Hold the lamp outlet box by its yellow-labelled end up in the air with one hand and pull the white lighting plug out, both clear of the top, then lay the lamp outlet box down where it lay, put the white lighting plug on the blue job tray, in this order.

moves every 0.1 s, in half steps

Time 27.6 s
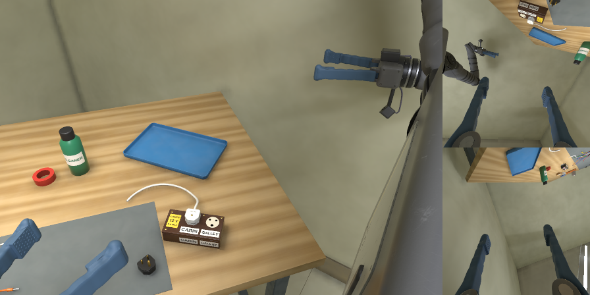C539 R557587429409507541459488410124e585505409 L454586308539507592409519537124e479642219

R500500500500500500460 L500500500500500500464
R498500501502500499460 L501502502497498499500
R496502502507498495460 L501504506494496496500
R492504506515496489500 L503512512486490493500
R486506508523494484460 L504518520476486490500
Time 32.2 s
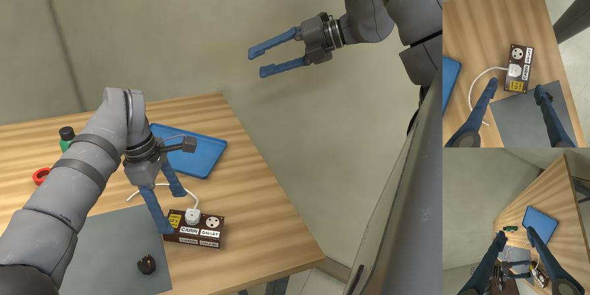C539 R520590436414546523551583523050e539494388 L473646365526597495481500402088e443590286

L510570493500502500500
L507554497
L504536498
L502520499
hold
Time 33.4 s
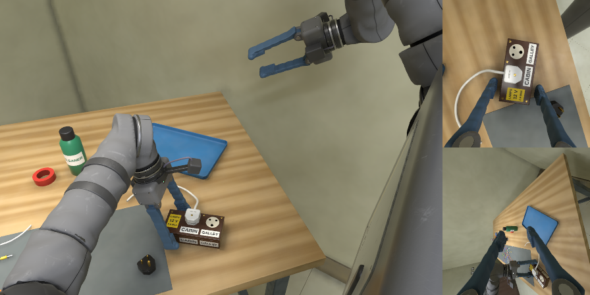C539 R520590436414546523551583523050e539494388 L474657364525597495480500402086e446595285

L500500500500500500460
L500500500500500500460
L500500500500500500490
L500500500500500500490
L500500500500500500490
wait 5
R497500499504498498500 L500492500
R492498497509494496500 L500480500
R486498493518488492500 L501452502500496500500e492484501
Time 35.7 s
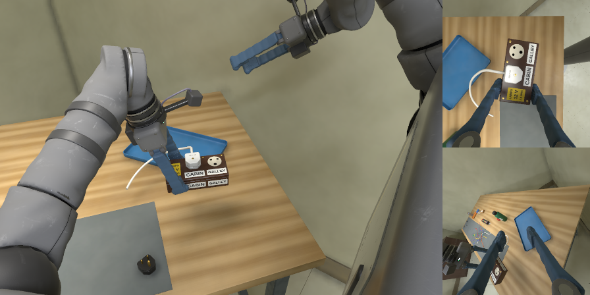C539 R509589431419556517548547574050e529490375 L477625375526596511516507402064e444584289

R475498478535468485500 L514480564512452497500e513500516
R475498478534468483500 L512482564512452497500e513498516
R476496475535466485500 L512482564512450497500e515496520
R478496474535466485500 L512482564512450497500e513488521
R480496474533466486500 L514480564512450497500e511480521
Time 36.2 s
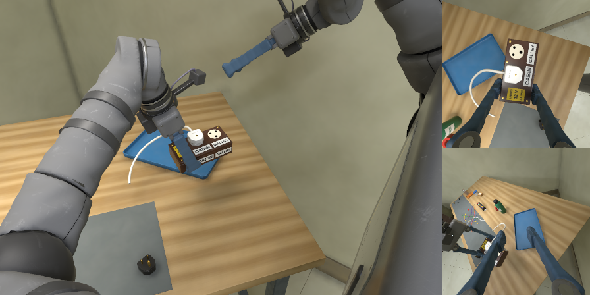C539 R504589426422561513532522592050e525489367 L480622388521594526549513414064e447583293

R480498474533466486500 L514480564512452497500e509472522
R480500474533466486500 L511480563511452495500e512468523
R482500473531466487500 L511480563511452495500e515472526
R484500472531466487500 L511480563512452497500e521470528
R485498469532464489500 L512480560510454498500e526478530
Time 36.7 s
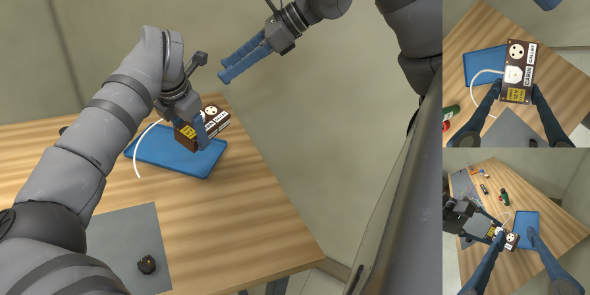C539 R500588421426566509510497599050e522488360 L482618401512591538575517436064e450577298

R485500469532464489500 L511482556510456498500e530484531
R484504472528466490500 L508486544508464499500
R479514476526470489500 L505490533506474499500
R471530484518476492500 L503494518
R464542491513484495500 L501496508502494499500
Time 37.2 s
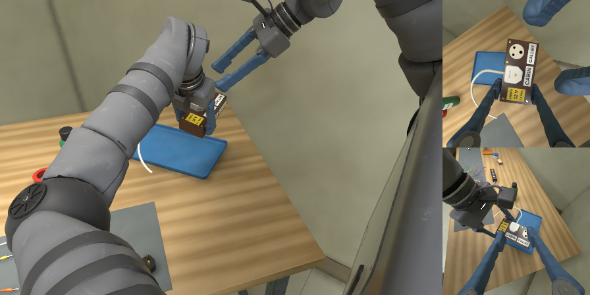C539 R497590415429571507487478597050e519488354 L484615410503589545588518456064e455574303

R464544498 L501498502502498499500
R470536502 L501498502
R483524501
R492512501
R498504501
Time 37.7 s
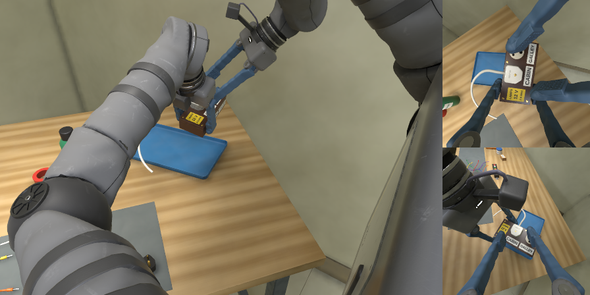C539 R491597415430571506483475595050e514494355 L484615410503589545589518457064e455575304

hold
hold
R496504502
R490510502499498498500
R480522504e488516507
R472532505498498496500e482522508
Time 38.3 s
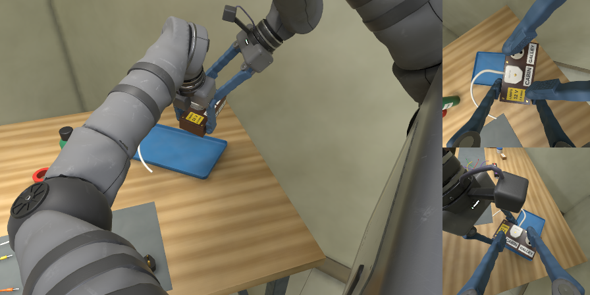C539 R489599416430572505482476595050e513495355 L484615410503589545589518457064e455575304

R469536504
R474534505
R479526502
R486518502
hold
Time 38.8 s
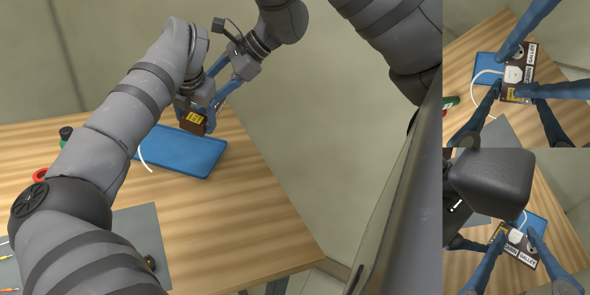C539 R484605417431572505482476595050e509500357 L484615410503589545589518457064e455575304

hold
R500502500
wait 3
R500500500500500500460
R500500500500500500460
R500500500500500500460
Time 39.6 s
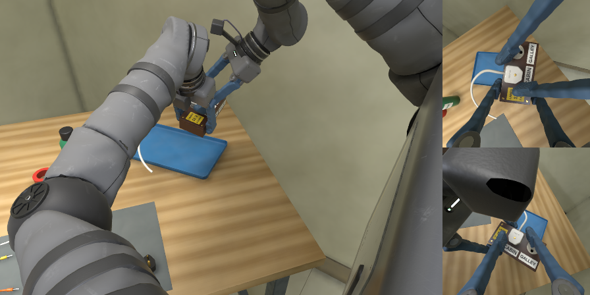C539 R484605417431572505482476595036e508500357 L484615410503589545589518457064e455575304

R500500500500500500460
R500500500500500500490
R500500500500500500490
R500500500500500500490
hold
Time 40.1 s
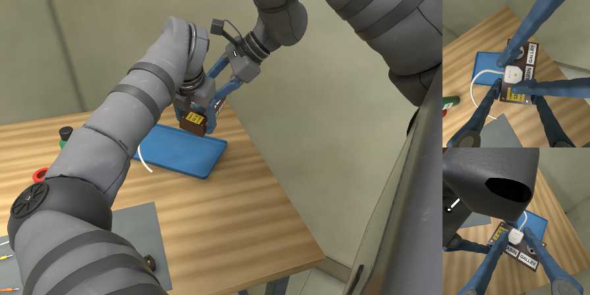C539 R484605417431572505482476595035e508500357 L484615410503589545589518457064e455575304

hold
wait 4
R500496500502500499500
R501492497504500500500
R503490497507498506500
R503488497508498509500
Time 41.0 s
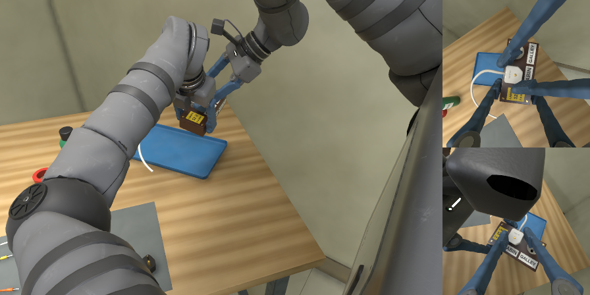C539 R484604416431572506482474595035e508500356 L484615410503589546588519457064e455575303

R499490498499500498500
R498492501494502485500
R497492499497500493500
R501494497506498508500
R502494499502500506500e509490507
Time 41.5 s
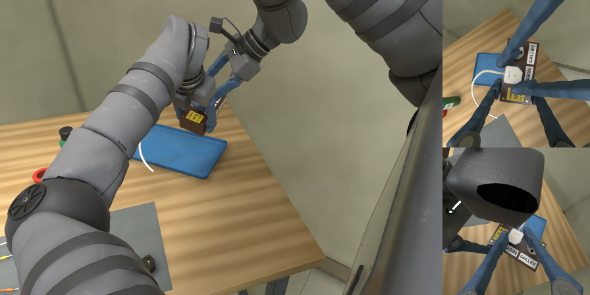C539 R484604416431572507482473595035e508500354 L485614410503589546588519457064e455575303

R500494500496502491500e501494487
R499494498498500496500
R502494499506498508500
R504496498502500506500
R500496500496502491500e507490491
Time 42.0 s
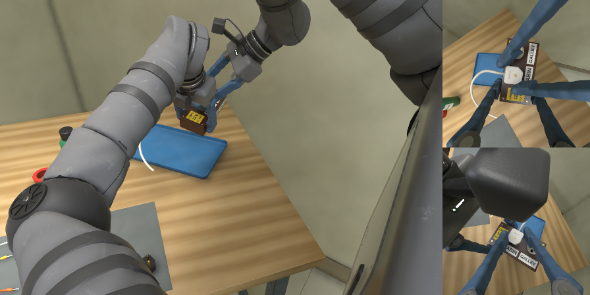C539 R485604416431572507482473595035e509499355 L485614410503589546588519457064e455575303

R499494498498500496500e513484499
R501494497506498508500e525482522
R504494498502498506500e513488510
R500494500496502491500e498496486
R499494498498500494500
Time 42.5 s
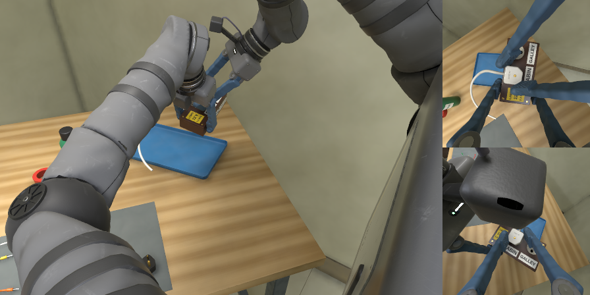C539 R484603416433574507481475595035e510497355 L485614410503589546589519458064e455575303

R502494499506498508500
R504496498502498506500
R500496500496502491500
R499494498498500496500
R501494497506498508500
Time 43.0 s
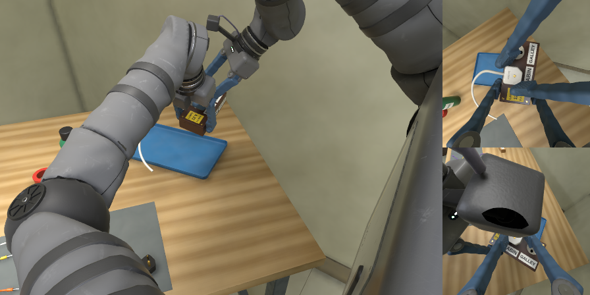C539 R484603416434575507481475595035e510497353 L484614410503589546589519458064e455575303

R504496500502500506500
R501496502496502491500e501496487
R499494498498500494500
R502494499506498508500
R504496498502498506500
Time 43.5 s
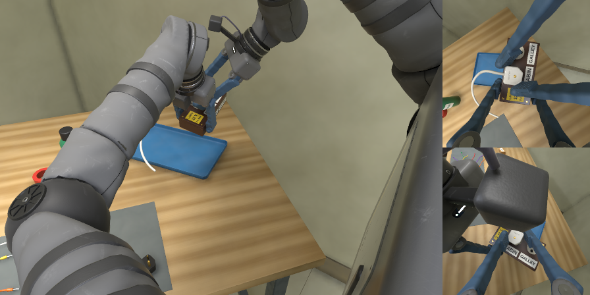C539 R484603416432573508482473595035e511496354 L484614410503589546589519457064e455575303

R501496502496502491500
R499496498498500494500
R502496499506498508500
R504498500504500505500e510492509
R501496502496502491500
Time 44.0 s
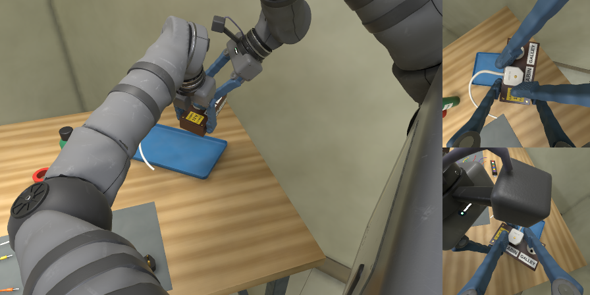C539 R485602416431572508482472594035e512496355 L485615411503589545588518457064e455575303

R498496501495502487500
R500496500501500497500
R503498501505500507500
hold
hold
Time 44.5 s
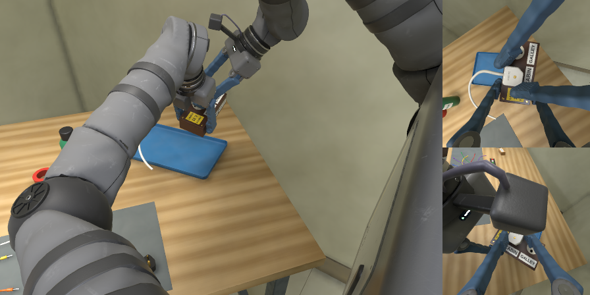C539 R484602416432573508482473595035e512495354 L484615411503589545589518457064e456575304

hold
R503500501
hold
hold
hold
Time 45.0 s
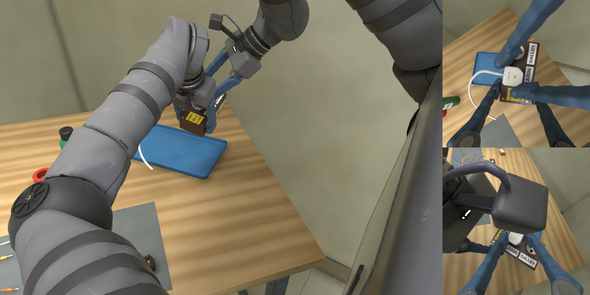C539 R484602416432573508482473595035e512495354 L484615411503589545588518457064e456575304

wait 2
R502494499
R503486497 L499500498
R512468493 L498502496
R522454491 L498504490500502500500
R529450496496504500500 L495516474500508500500
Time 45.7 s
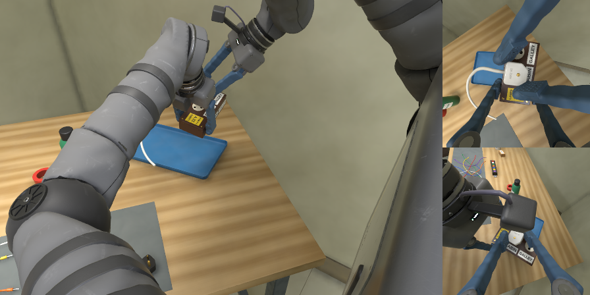C539 R487596415432573509482472594035e514492351 L484616410503589545588519457064e455575303

R528460505493510499500 L492532456498516501500
R513488521487520499500 L485548435496524502500
R493516534483530501500e481520510 L485556424493530503500
R475540543480538500500e464542517 L485556424493538503500
R467552549478542500500 L485552430491544504500
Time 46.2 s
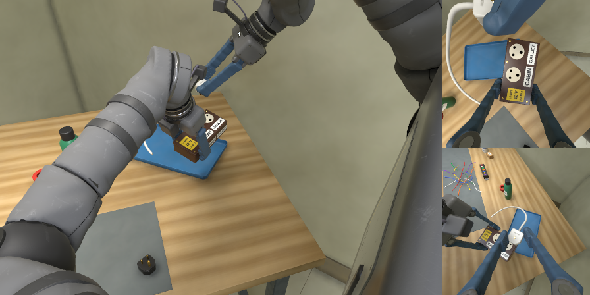C539 R487597420434574512499483599035e513492351 L481626397509591541578519440064e447581294

R463556551478544499500 L487546438491548504500
R461558551478544499500 L489540444489548505500
R462558553478544499500 L491540447489550505500
R464558552478544500500 L491538447489550505500
R465556550478544500500 L491538447489550505500
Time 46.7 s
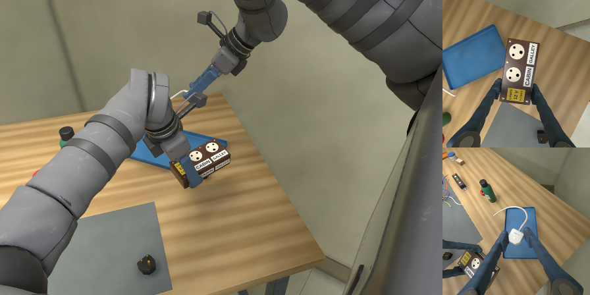C539 R479608431439577519529499596035e504505354 L479634385518594530552516416064e441582287

R466552547480540500500 L488538446489550505500
R472540536485532500500e479540511 L489538448491550504500
R479528528489524500500 L488538446491550504500
R489516515 L488538446491550504500
L490538446489550505500
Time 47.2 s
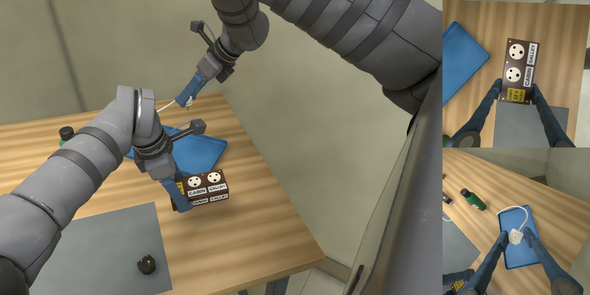C539 R475615437443579522546508588035e499513357 L477642375523596516519511402064e439580284

L489538448489550505500
L489540448489548505500
L489544455491546504500
L492548462491542504500
L494550476493532503500
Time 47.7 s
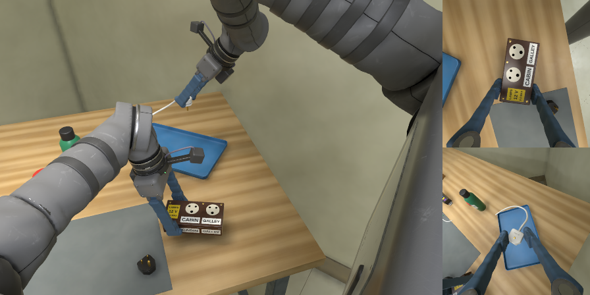C539 R475615437443579523546508588035e499514357 L474651365523597501486504401064e438579284

L496546486494522502500
L498536494
L499522498
L500512500
hold
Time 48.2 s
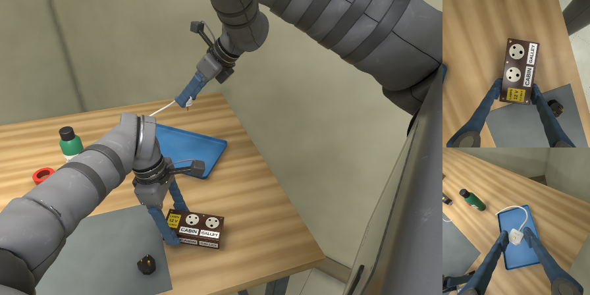C539 R475615437443579523546508588035e499514357 L474657364521598497479502402064e440581286

hold
L500506500502500499524
hold
hold
hold
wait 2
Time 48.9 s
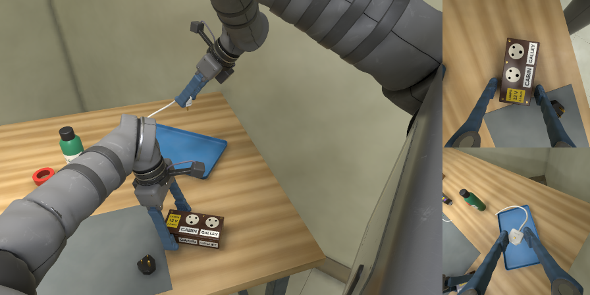C539 R475615437443579523546508588035e499514357 L474657364522598498479503402088e440581285

hold
hold
R502510499500502500500 L500488500
R506522498 L500476500
R509546496500504500500 L496450502
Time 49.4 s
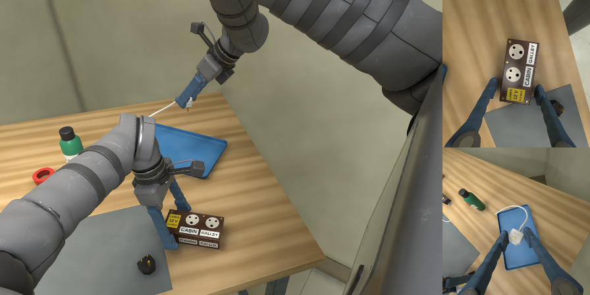C539 R475617437444579523547508588035e499514357 L474656364522598498479503402088e439580285

R516566496500506500500 L496430500
R519586494500508500500e480554519 L494414496503500501500
R521596493500510500500e479562522 L499406487506500504500
R523602492500510500500e479568522 L503404471513498510500
R524602494502510499500e480574519 L509406455521496515500
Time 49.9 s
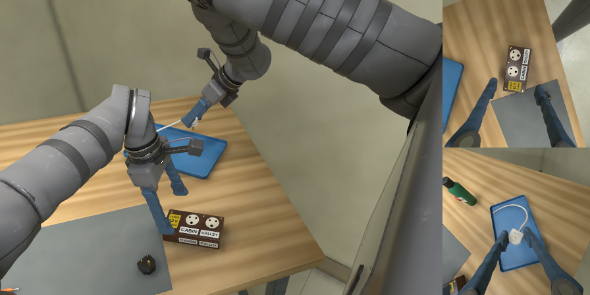C539 R478633436445579525551508585035e495525361 L474640363520598502479506402088e435571282

R522596495502508499500 L513410444528494519500
R517586495502508499500 L516418441530494520500
R511570495 L514432451525494518500e470478439
R507554497 L512452462518496512500e480486458
R504536498 L507472480509498507500
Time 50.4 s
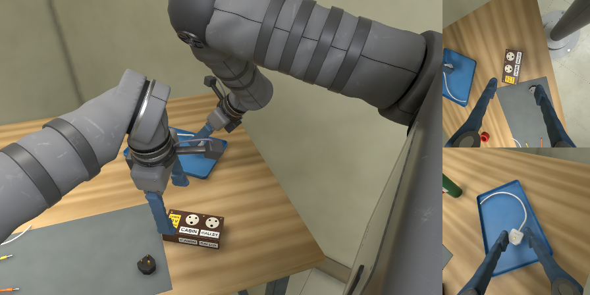C539 R481650435446579528555508583035e492538364 L476624352507598521482522404088e426565268

R502522499
hold
R500504500
R500502500
hold
hold
R500502500500500500527
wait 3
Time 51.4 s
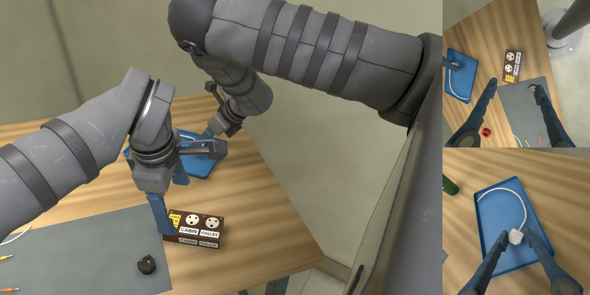C539 R482652435446579529555508583035e492540364 L476622351505597522481523404088e426564267

hold
hold
hold
hold
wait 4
R502494499
